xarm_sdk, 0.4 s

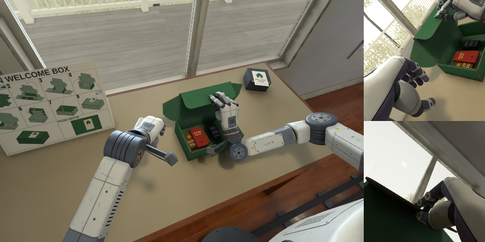R 606 1 221, 100 1 -4, 4 -1 100, 0, tips 17 38 124, 28 51 126, 6 53 125, -10 43 56, -22 42 51. L 506 263 206, 16 -13 -98, -76 62 -21, 34, tips 15 -22 124, 21 -71 125, 4 -71 125, -12 -72 122, -28 -74 109. Base. Camera 178 357 775, 52 -28 -80, -37 -93 9
right.set_servo_cartesian([605.8, 0.7, 220.8, 92.5, -0.7, 90.3])
right.set_gripper_position(0)
right.move_thumb(16.7, 38.3, 124.3)
right.move_index(28.2, 51.4, 126.0)
right.move_middle(5.6, 52.6, 124.7)
right.move_ring(-10.0, 42.9, 55.6)
right.move_little(-21.8, 41.8, 50.7)
left.set_servo_cartesian([506.3, 262.7, 205.8, -168.1, -0.1, -129.4])
left.set_gripper_position(302)
left.move_thumb(14.8, -22.1, 124.3)
left.move_index(20.9, -71.1, 125.1)
left.move_middle(4.3, -71.4, 124.8)
left.move_ring(-12.4, -72.1, 121.6)
left.move_little(-27.6, -74.1, 109.4)
base.move(0.0, 0.0, 0.0)

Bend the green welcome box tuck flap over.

right.set_servo_cartesian([607.6, 2.1, 214.5, 94.6, -0.1, 90.5])
right.set_gripper_position(1)
right.move_thumb(17.3, 57.9, 117.1)
right.move_index(20.1, 35.8, 119.4)
right.move_middle(5.6, 44.6, 120.7)
right.move_ring(-10.1, 43.2, 55.4)
right.move_little(-21.4, 41.8, 50.7)
left.set_servo_cartesian([507.7, 263.0, 204.9, -168.1, -0.2, -129.5])
left.set_gripper_position(303)
left.move_thumb(14.7, -21.8, 124.3)
left.move_index(20.9, -71.3, 125.1)
left.move_middle(4.3, -71.2, 124.7)
left.move_ring(-12.5, -72.1, 121.6)
left.move_little(-27.5, -73.8, 109.5)
